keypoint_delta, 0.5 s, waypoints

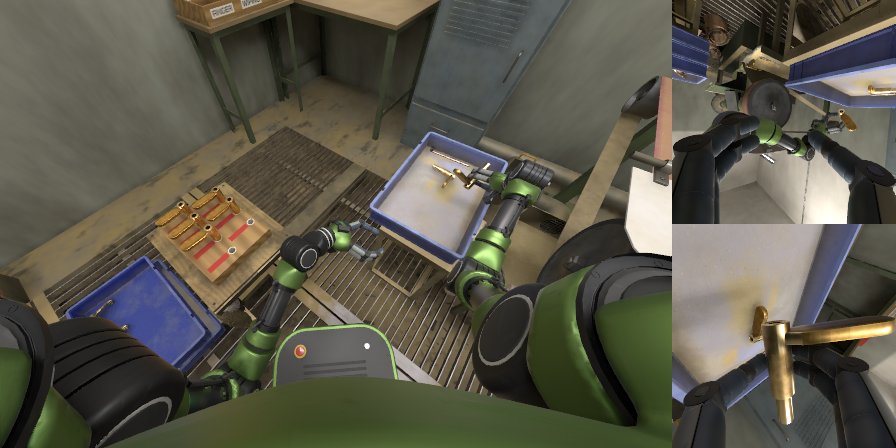R 524 634 595, -29 58 76, -73 -65 21, 21, tips 0 -24 145, 12 15 146, -12 14 146. L 117 591 305, 94 35 1, -2 3 100, 51, tips 0 35 145, 12 -34 146, -12 -33 147. Base. Head -4 58. Camera 1283, 0 85 53, 100 0 0

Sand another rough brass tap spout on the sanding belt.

R500499500489490502511509496t500513496i500490496m500488495 L500500500500500504500500495t500501500i500499500m500500500 B500500500 E500500
